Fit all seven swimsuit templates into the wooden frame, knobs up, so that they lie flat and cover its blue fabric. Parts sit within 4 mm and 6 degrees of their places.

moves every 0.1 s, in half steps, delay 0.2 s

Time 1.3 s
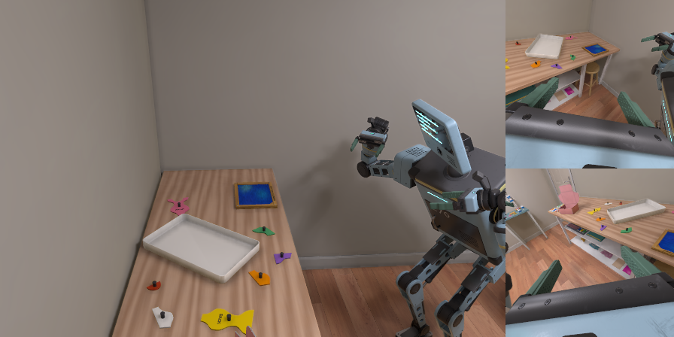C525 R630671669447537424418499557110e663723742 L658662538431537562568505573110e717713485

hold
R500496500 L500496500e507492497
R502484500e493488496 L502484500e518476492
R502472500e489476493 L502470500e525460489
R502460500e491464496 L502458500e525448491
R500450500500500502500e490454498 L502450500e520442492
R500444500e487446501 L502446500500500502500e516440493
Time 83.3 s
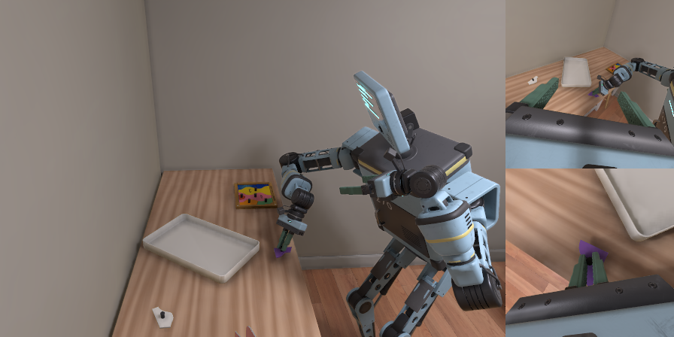C525 R528735570460584463431498572011e547686667 L573628500433537564571505571110e643673442

hold
R500500500
Re498492500
hold
hold
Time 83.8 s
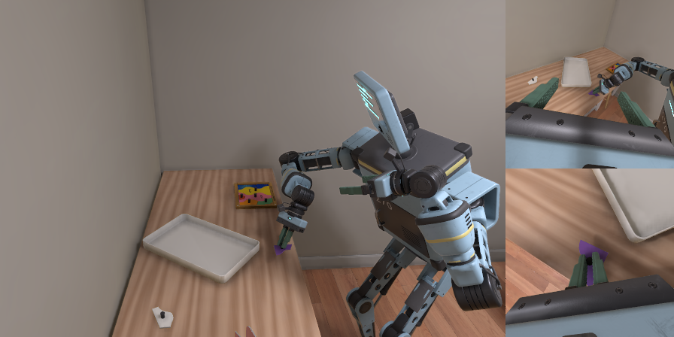C525 R528732570460584463431498572011e547685666 L573628500433537564571505571110e643673442

hold
R496494520
R491490541
R485488566
R478488587
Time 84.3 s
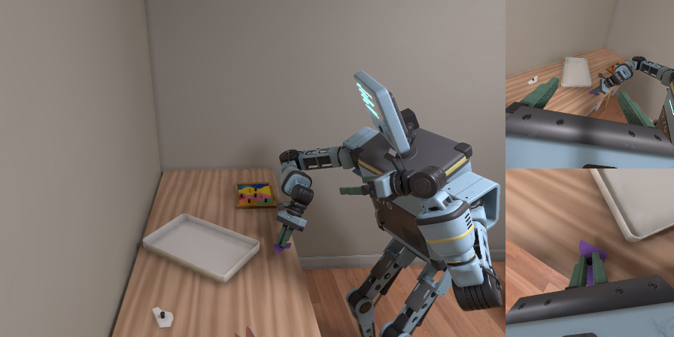C525 R527731573460584463431498572011e547684668 L573628500433537564571505571110e643673442

R475490599500502500500
R474496603
R474500605
R474498605
R474500603
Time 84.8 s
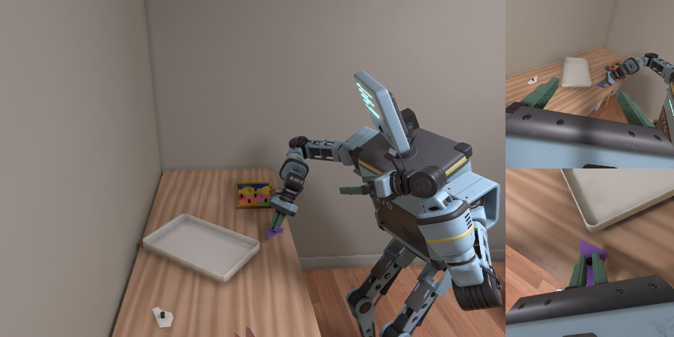C525 R521729598459584464431498573011e559675690 L573628500433537564571505571110e643673442

R474500603500502500500
R474500605
R472500604
R473498602500502500500
R474500605e547474521
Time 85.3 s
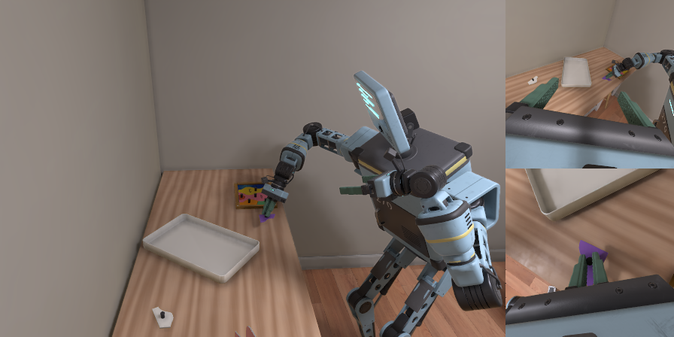C525 R514729628459584464432498573011e578662706 L573628500433537564571505571110e643673442

R474500605e545482518
R472498604
R474500603502502498500
R474500605
R474500605
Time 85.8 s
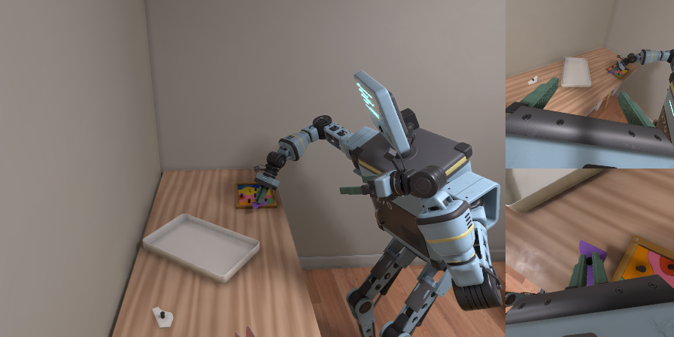C525 R506728657459584464433498574011e590655711 L573628500433537564571505571110e643673442

R472500604
R473498602
R474498603e500514500
R474500605502502502500
R472500604
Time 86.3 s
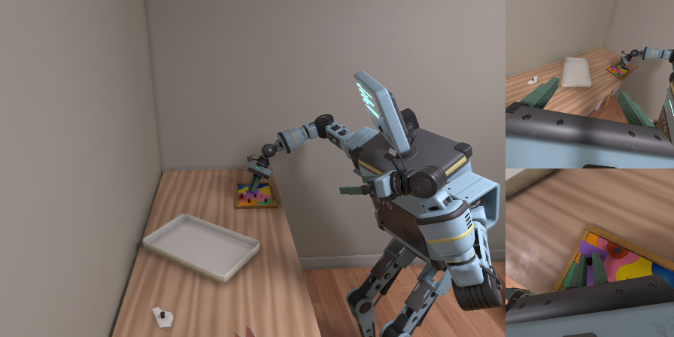C525 R499728686459585465433499575011e593654712 L573628500433537564571505571110e643673442

R472498604
R473502602
R477516593500502500500
R480532578
R487536548
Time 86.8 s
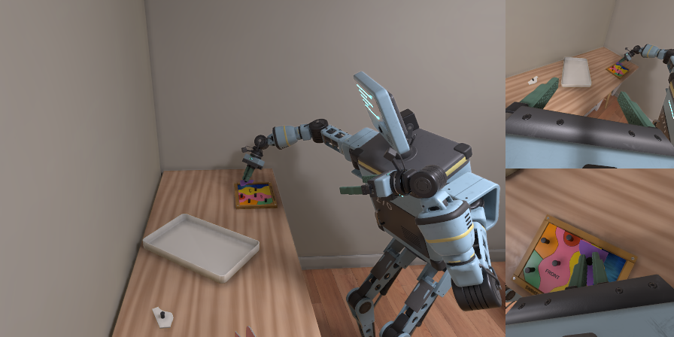C525 R492728714459584465434498575011e586659710 L573628500433537564571505571110e643674442

R496532520
R501522506
R502512502
R500506502
hold
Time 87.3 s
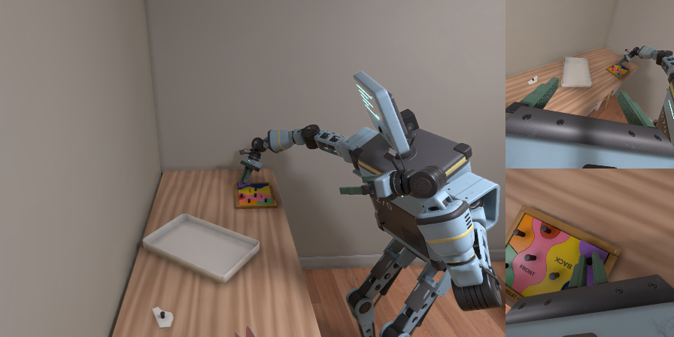C525 R490735723458584466434498575011e576666705 L573628500433537564571505571110e643674442

hold
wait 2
R500502498
R500506498500500498500
R500508500
R500508500
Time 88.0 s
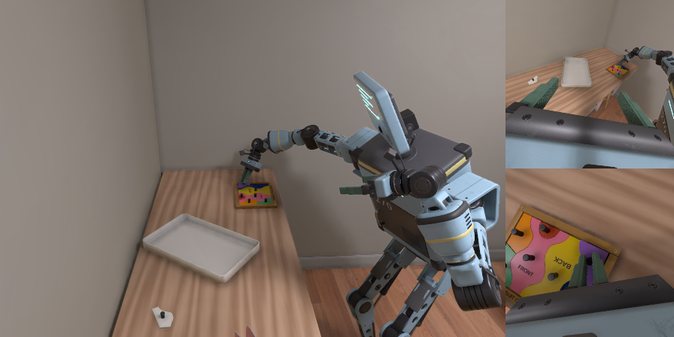C525 R490736723459584466434498575011e576666705 L573628500433537564571505571110e643674442

R500510500
R500512500
R498508502
R498504502
R498502500
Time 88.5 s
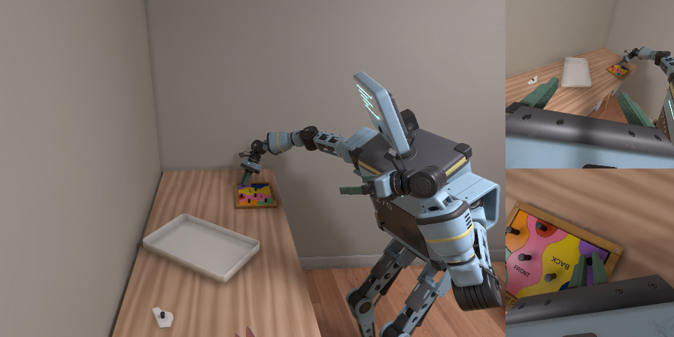C525 R490739723459585466434499575011e574667704 L573628500433537564571505571110e643674442

R498502500500500500518
hold
hold
hold
hold
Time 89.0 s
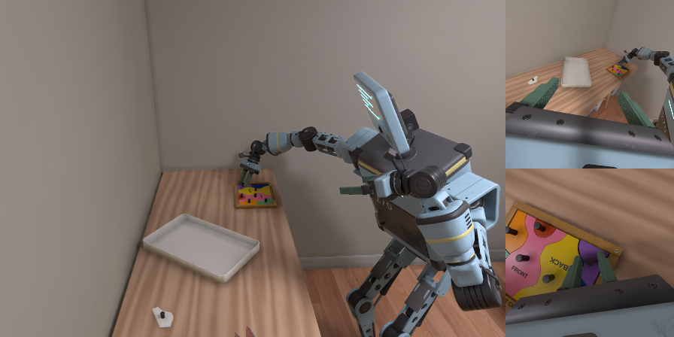C525 R490740723459585466434498575029e573668703 L573628500433537564571505571110e643674442

hold
R502484500
R500466500
R500446500
R500432500
R500428502
R500432502
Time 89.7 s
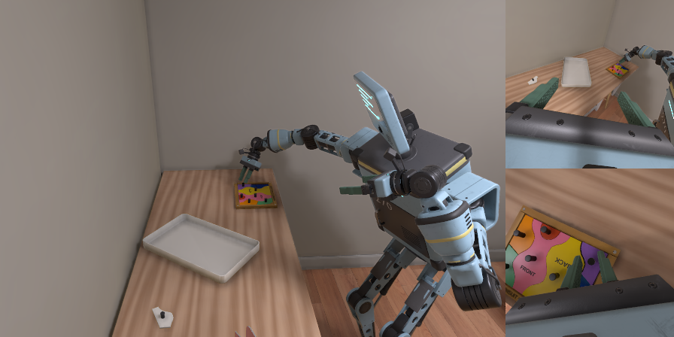C525 R490733723459585466434499576029e576665705 L573628500433537564571505571110e643674442

R500448500
R500468500502500500500
R498484500
hold
hold
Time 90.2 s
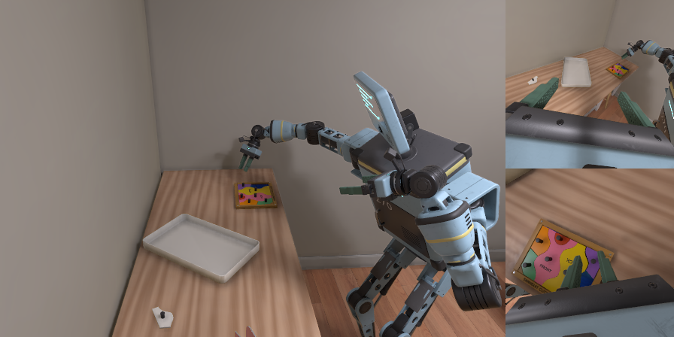C525 R490718723459585467435498576029e580661707 L573628500433537564571505571110e643674442

hold
hold
hold
R500504500
hold
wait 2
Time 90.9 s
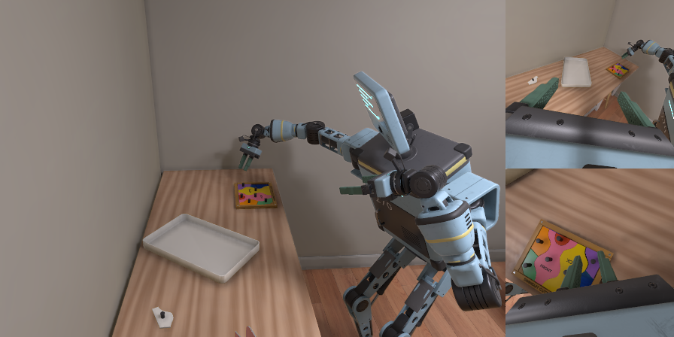C525 R490717723459585467435498576029e580661707 L573628500433537564571505571110e643674442

B504499504
B514497516
R497502497 B528495532
B541493548
B550492559
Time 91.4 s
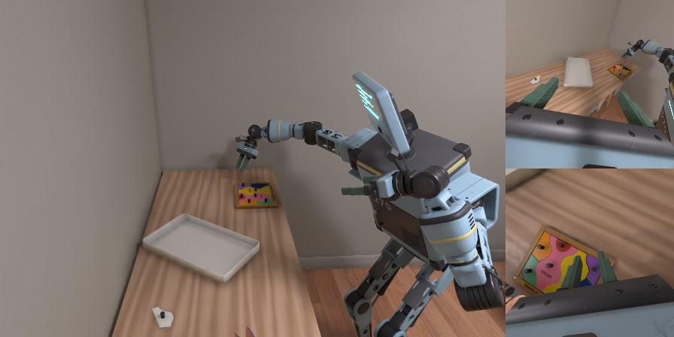C525 R483717717460585466432498574029e576661705 L573627497431537562568505573110e643674441

B555491565
R500498500500500500500 B556491565
B552492561
B544493552
R504498501 B532495539
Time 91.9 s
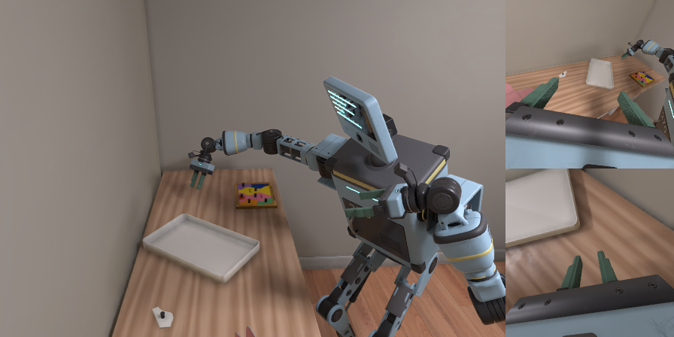C525 R428717662469585457417498556029e525661675 L566628469419537545550505587110e649674432

B518497522
hold
hold
hold
hold
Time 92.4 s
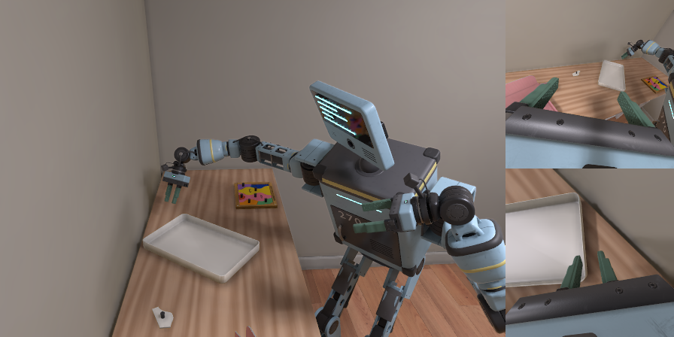C525 R410717635474585455412498547029e500661652 L566628456415537536541505591110e653674427

hold
hold
hold
R504500480500502500510
R506502454500504500500
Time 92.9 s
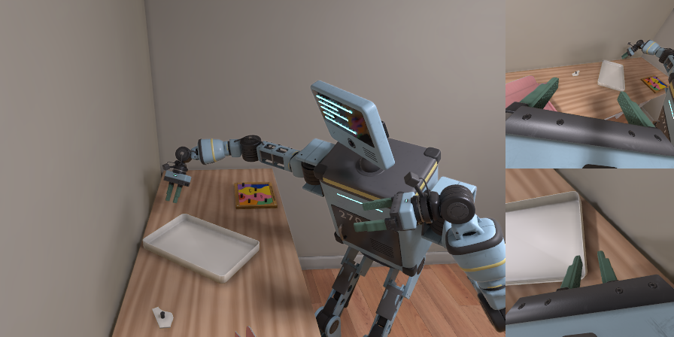C525 R410717636473585454412498547029e501661653 L567628457415537536541505591110e653674427

R508504428498510502500
R510504410496516501500
R512502400496518501500
R511504396498520502500
R511504396498520502500
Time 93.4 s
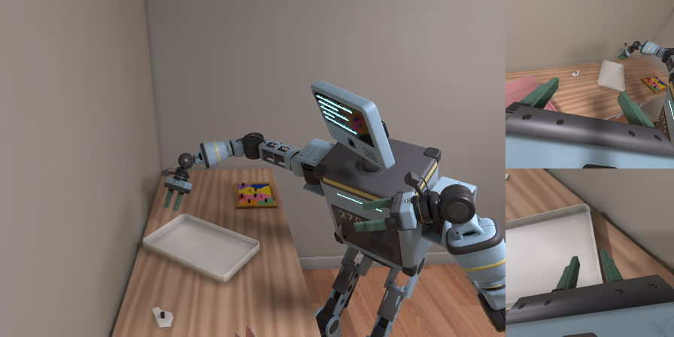C525 R412718618469584456417498555039e503659656 L567628457415537536541505591110e653674427

R511504396496520501500
R511504396495520503500
R511504396497520503500
R511504396498520502500
R511504398498520502500
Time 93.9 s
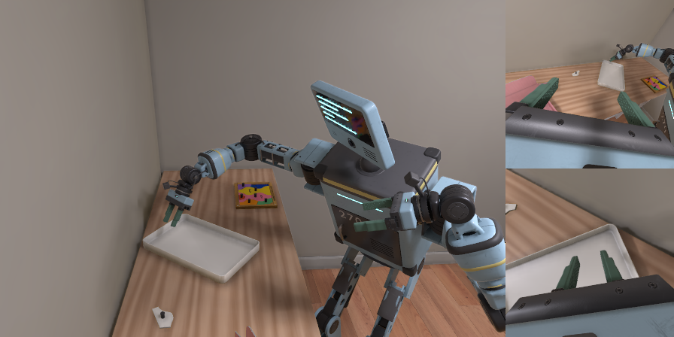C525 R415719589458582460428498570039e501660654 L567628457415537536541505591110e653674427

R511504396497520503500
R511504396497520503500
R511504398497520503500e461522436
R509504399497522503500
R509502397497520503500
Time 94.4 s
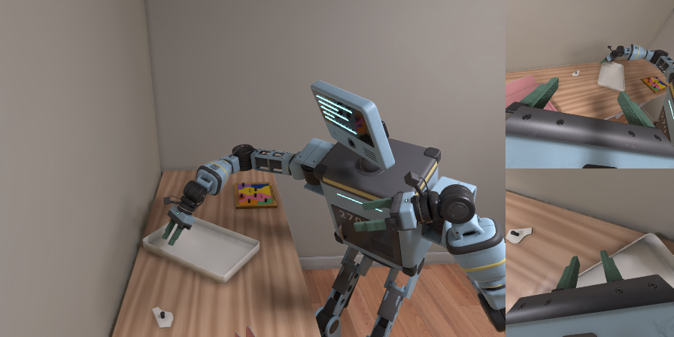C525 R418721560449579466443498582039e492667641 L567628457415537536541505591110e653674427

R511506398497520503500
R511504398497520503500
R511504398499520504500
R513504398499520504500
R513506398499520504500
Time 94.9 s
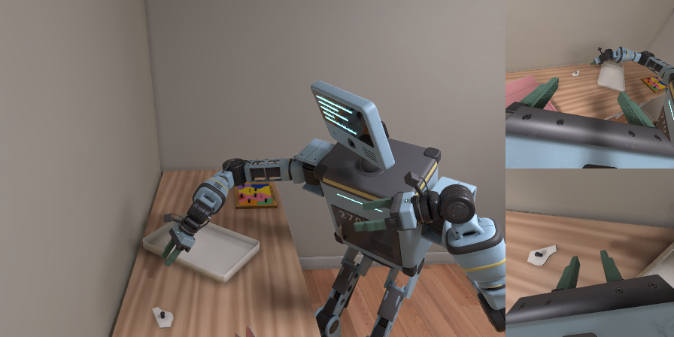C525 R421722531441577475459499591039e483674618 L567628457415537536541505591110e653674427

R511510398499520504500
R512516400499520504500
R511528408499518504500
R510538420499516504500
R507536440499512504500
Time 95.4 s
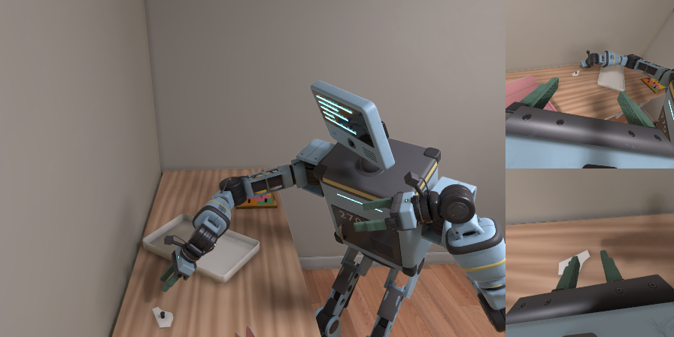C525 R425725503435574486477498597039e482680587 L567628457415537536541505591110e653674427

R505526462500508502500
R502514484500504502500
hold
hold
hold
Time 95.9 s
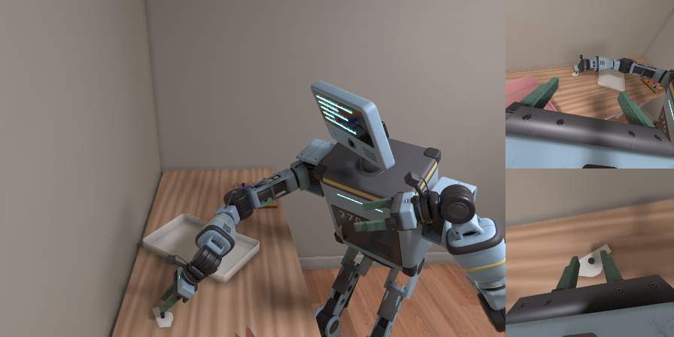C525 R426732492432573492486498599039e488684568 L567628457415537536541505591110e653674427

R500500500
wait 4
R500498500
hold
R500498500
hold
hold
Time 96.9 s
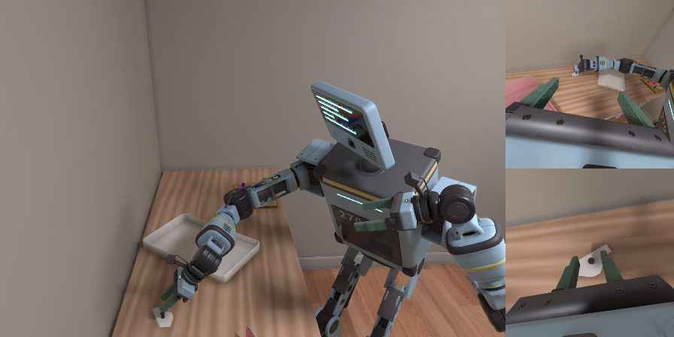C525 R426732492432573491486498599039e488684568 L567628457415537536541505591110e653674427

R494512499
R490526498
R490540498
R490542498500498498500
R494534499
R500522500
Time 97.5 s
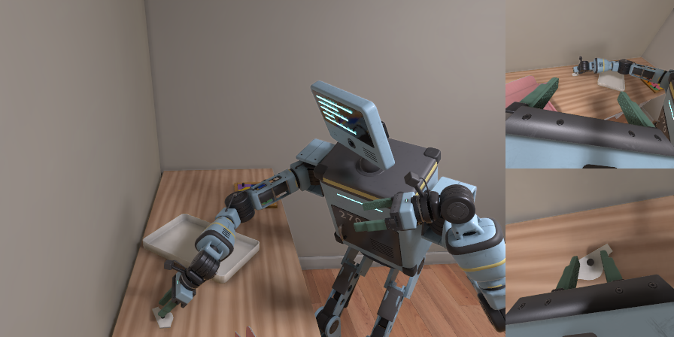C525 R424738492432573491486498599039e489686567 L567628457415537536541505591110e653674427

R500512500
hold
hold
R502498500498500500461
hold
